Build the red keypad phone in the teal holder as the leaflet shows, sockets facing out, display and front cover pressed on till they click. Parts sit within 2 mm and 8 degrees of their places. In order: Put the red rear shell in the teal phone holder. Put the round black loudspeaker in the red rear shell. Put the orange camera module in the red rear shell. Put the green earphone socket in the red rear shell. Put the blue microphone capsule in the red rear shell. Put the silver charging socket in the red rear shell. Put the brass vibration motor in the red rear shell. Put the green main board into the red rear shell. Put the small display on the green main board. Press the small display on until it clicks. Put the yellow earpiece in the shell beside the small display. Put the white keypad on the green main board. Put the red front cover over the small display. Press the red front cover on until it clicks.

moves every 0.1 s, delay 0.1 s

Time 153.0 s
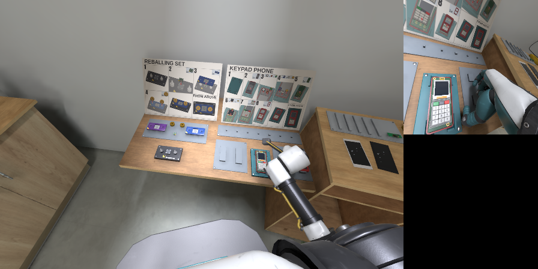C551 R587668341493600506571500570035t515512611i515581612m506544574r490540565l478540558e584624240

R541499507496540498500
R539499507496540499500
R538498507496538499500
R531500506497531499500
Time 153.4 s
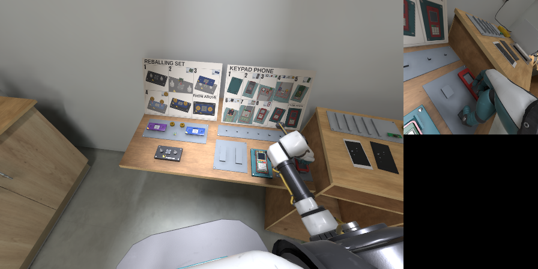C551 R604668344498600504598501521035t515512611i515581612m506544574r490540566l479539559e581624255

R522503504497522499500
R512508501498513500500
R504511500
R500510499
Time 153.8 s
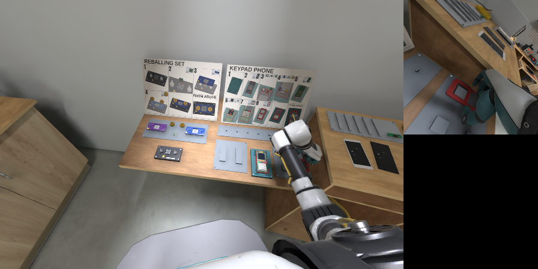C551 R614670346499600501599501487035t515512611i515581612m506544574r490540566l479539559e579621267

R499505500
R499501499
hold
R499499499
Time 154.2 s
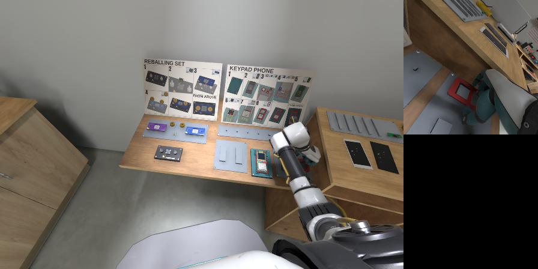C551 R615673346499600501599501486035t515512611i515581612m506544574r490540566l479539559e577622268

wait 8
R500498499
hold
hold
hold
hold
R499499499500501499500
R499501499
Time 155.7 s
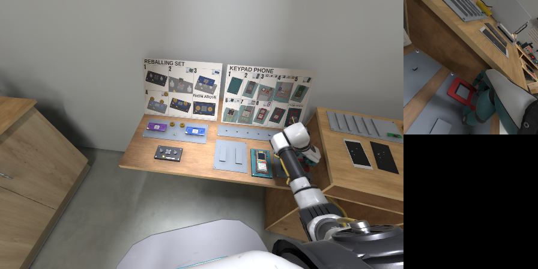C551 R615673346499600501599501487035t515512611i515581612m506544574r490540566l479539559e578622268

R499502500
R499501500
R499500500
R499500499
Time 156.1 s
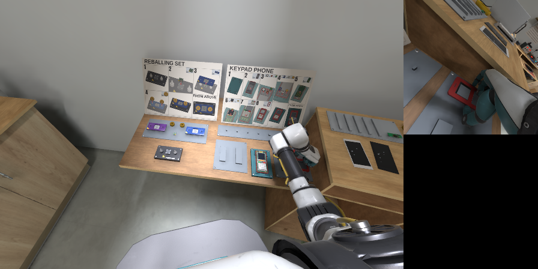C551 R615674346500600501599500486035t515512611i515581612m506544574r490540566l479539559e577622268

hold
hold
hold
Rt501505495i501496495
hold
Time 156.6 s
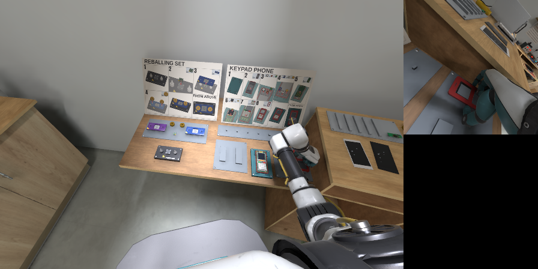C551 R615675346500600501599500486035t515512611i515581612m506544574r490540566l479539559e577622268

Rt501504497i501496497
Rt500500501i500500501
Rt499501501i500497501m500500498r500501498l500500498
Rm500500497r500500497
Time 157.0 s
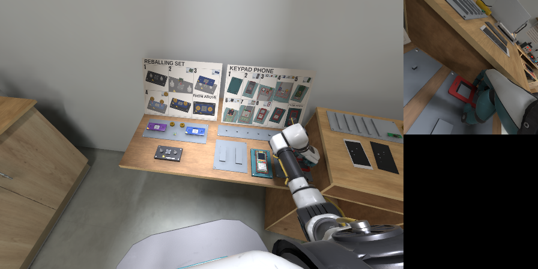C551 R615675346500600501599500486030t516516608i516579609m506544574r490540566l479539559e577622268

Rt500503499i500497499m500500497r500500497l501500497
Rm500500497r500500497
Rm500500497r500500497l501501498
Rm500500497l500501498
Rm500500497r500501498
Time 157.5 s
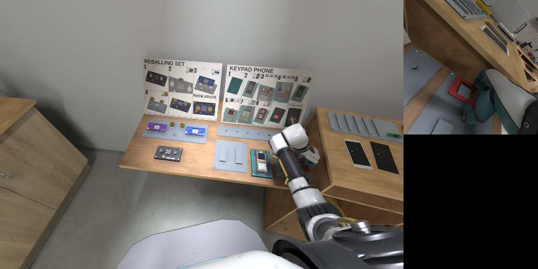C551 R615675346500600501599500486029t516516607i516578609m506544569r490540562l479540556e577622268

Rt501504499i501496498
R499496499
R498493499
R495486499
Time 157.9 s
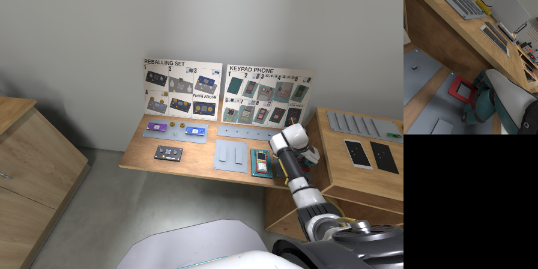C551 R615674345500600501599500486029t516517607i516577608m506544567r490541560l479540554e577622268

R489480499
R474479499
R457483498
R444489498501501501500
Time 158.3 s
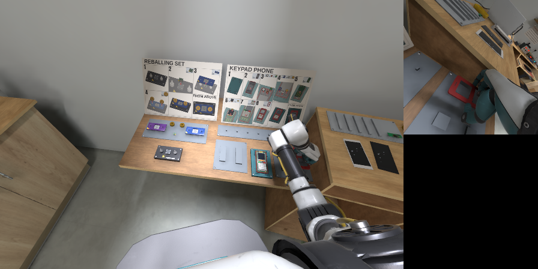C551 R610668345500600501599500486029t516517607i516577608m506544567r490541560l479540554e576623268

R437495497
R435498497501501500500
R437499497501500500500
R448500498
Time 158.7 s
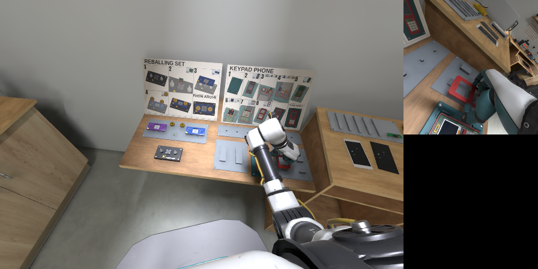C551 R586666344500600502599501485029t516517607i516577608m506544567r490541560l479540554e559629267

R461502498
R478507498
R491510499
R498509499
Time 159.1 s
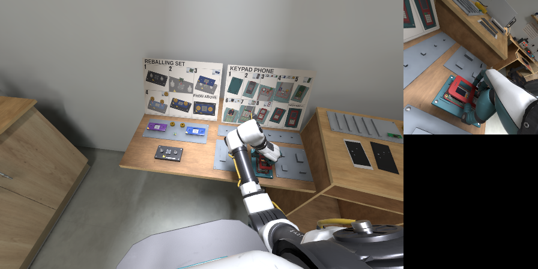C551 R570667344500600503599501485029t516517607i516577608m506544567r490541560l479540554e545630267

R499506500
hold
hold
R499498499
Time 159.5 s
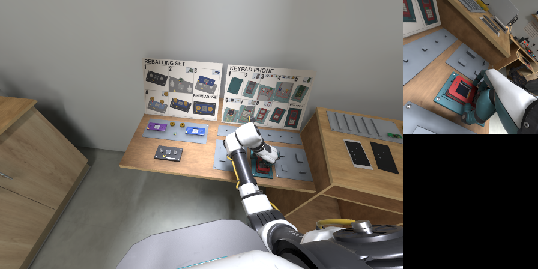C551 R569670344499600503599501485029t516517607i516577608m506544567r490541560l479540554e544631266

hold
hold
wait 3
R499498499501500501500
hold
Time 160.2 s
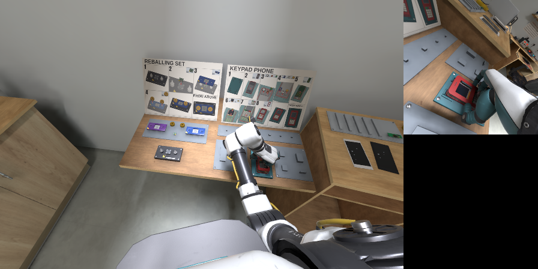C551 R569670344499600503599501485029t516517607i516577608m506544567r490541560l479540554e544631266

R499499499501500501500
R499499499501500501500
R499499499501500501500
R499500499
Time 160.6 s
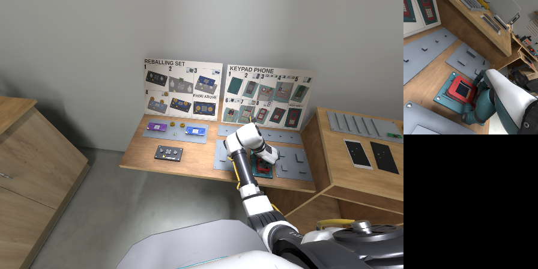C551 R569670344498600504599503485029t516517607i516577608m506544567r490541560l479540554e545631265

R499501499
R499503499
R499503500
R499503500
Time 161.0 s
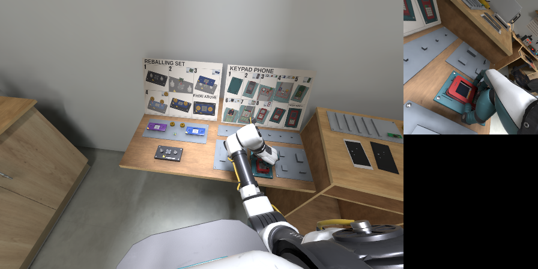C551 R569672343497600505599503485029t516517607i516577608m506544567r490541560l479540554e545631265

R499501500
R499500499
hold
hold
hold
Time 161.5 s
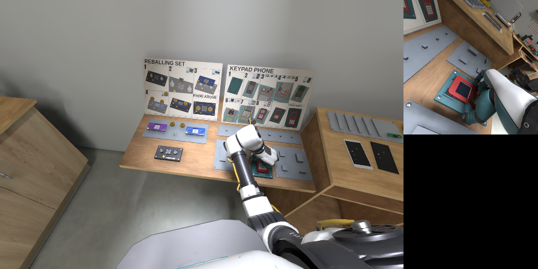C551 R569673344497600505599503485029t516517607i516577608m506544567r490541560l479540554e545631265

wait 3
Rt500502500i500499500
Rt500499500i500499500
Rt500498501i500502502
Rt499496503i499504505
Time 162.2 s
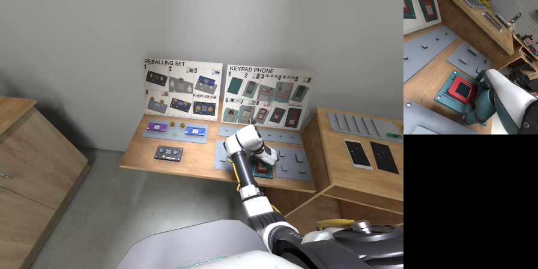C551 R569673344497600505599503485030t516516607i516578608m506544567r490541560l479540554e545631265

hold
Ri499501501m500500502r500500501l500500501
Rm500500504r500499503l500499502
R499497500m500500506r500498503l500499504
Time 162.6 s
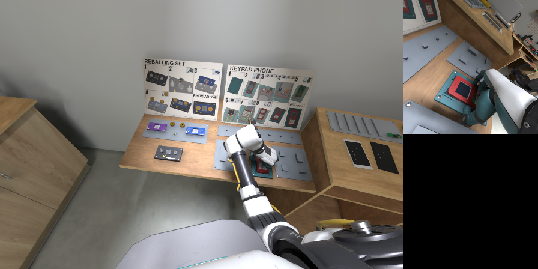C551 R569673344497600505599503485035t515512610i515581612m506544568r490541561l478540555e545631265

R499494500m500500505r500499503
R499491499r500500502l501499502
R500491499r500500502l500500502
R500493499m500500501r500500502l500500501
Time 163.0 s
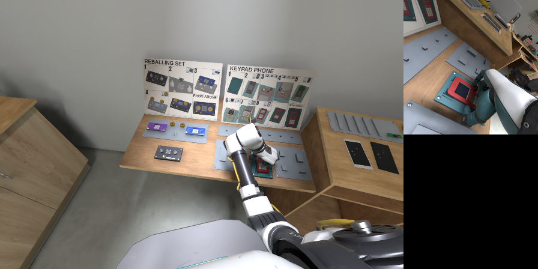C551 R569671344497600505599503485035t515512610i515581611m506543573r490540564l479539558e545631265

R499495500l500500501
Rr500501501
hold
hold
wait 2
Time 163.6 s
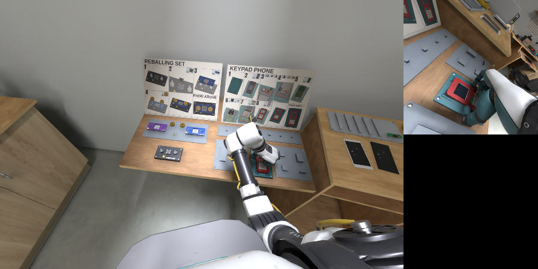C551 R569670344497600505599503485035t515512610i515581611m506543574r490540566l478539560e545631265

hold
R500498498498500499500
R500498497496501497500t501505496i501494496
Rt502512496i502488496
R499498499498500499500i502489497
Rt501511499i501494500
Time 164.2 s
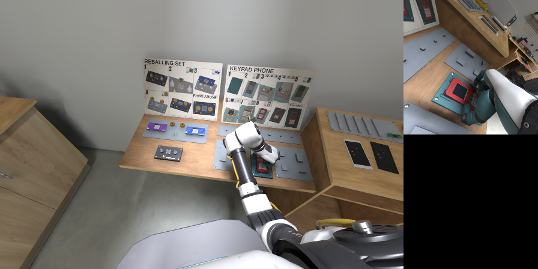C551 R569669343500600501599500484027t516518607i516575608m506543574r490540566l478539560e544630267

Ri501495500
Rt499496500i500498500r500500499l500500499
Rt500496500i500497500r499500500l501500500
Rt501500500
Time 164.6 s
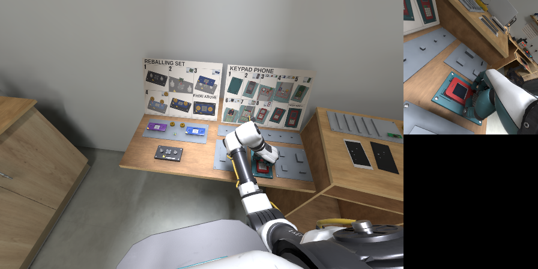C551 R569669343500600500599500484014t517527607i517567608m506543574r490540566l478539559e544630267

Rt500503500i500499500
Rt500503500
Rt500502499i501497499m500500499r500500499l500500499
R500499499t500502500i500499500m500500501r501500500l500501500
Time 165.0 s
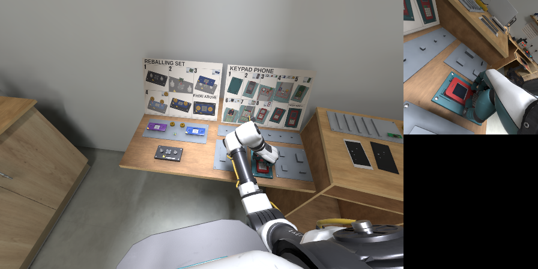C551 R569669343500600500599500484013t517526607i517566608m506543574r490540566l479539560e544630267

R500500499t500502499i500498499m500500499r500500499l500500499
R499501499t500501500i499501500m500500501r500500501l500500501
R499502500i500501500
R499503500
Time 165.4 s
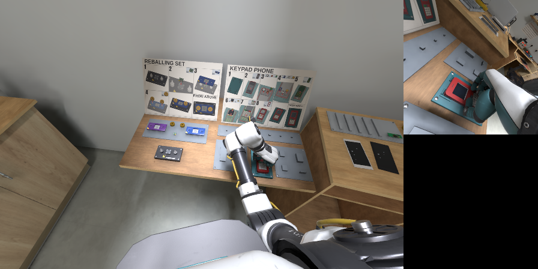C551 R569670343500600500599500484010t517529606i518565607m506543574r490540566l479539559e544630267

R499503500
R499504499
R499504499
R499506499
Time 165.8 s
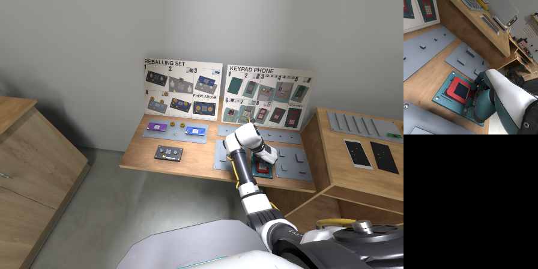C551 R569671343500600501599500484011t517529606i518565607m506543575r490540566l478539560e544630267

R499508499
R499509499t500499501i499501502
R499510499
hold
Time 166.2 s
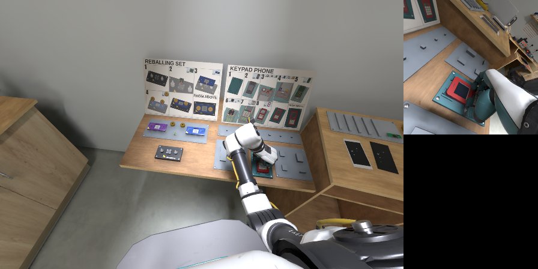C551 R570672344500600501599500484011t517529605i518565606m506543575r490540566l478539560e545630268

R499510498t501499502i499501503
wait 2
Rt501499503i499501504
R498509498t501498503i499502504
R498507498
R498506498
R498504498
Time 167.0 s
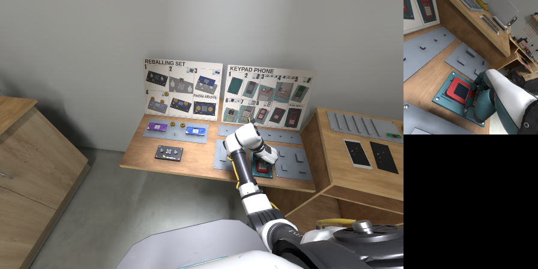C551 R570672344500600501599500484010t517528606i518564607m506543575r490540566l478539560e545630267

R498502498i499503503
R498502498
R498501498t501498501i499504503
hold
R499502498
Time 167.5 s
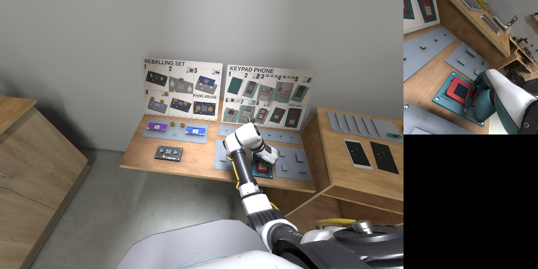C551 R569671343500600501599500484011t518528608i517565608m506543575r490540566l478539560e544630267

Rt501499500i499504502
R500502497
hold
hold
Rt500500499i499504501
Rt499501499
Ri499505501
hold
Ri499504502
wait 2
R500499498
R500497498t499493500i498510502
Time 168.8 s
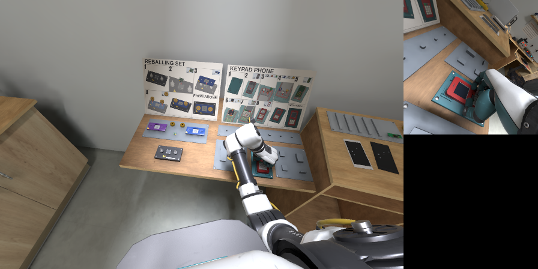C551 R570672343500600501599500484012t518528606i517566607m506543575r490540566l478539560e545631266

R500491498t497485506i496524508
R499484499t498482513i497533514
R499476500500496500500t498483515i499518512
R498471500500491500500i502500506
